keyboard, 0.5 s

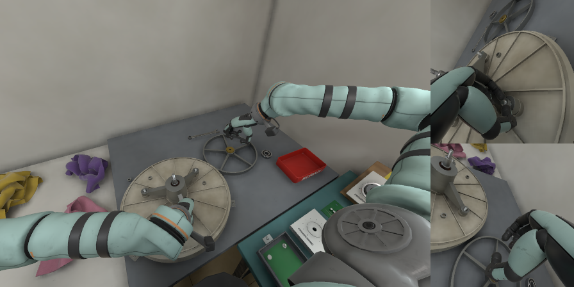R 88 369 413, 0 100 0, -90 0 43, 13, tips 14 22 91, 14 57 91, 5 37 62. L -55 493 203, 0 100 -1, -3 -1 -100, 3, tips 15 -27 89, 16 -49 92, 6 -36 56. Base. Head -30 38. Camera 560, 3 68 73, 100 -4 0

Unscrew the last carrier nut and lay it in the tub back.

L> d2 f1 w1 e35 z7 thumb -1 3 0 index -1 -7 -1 middle 0 0 1
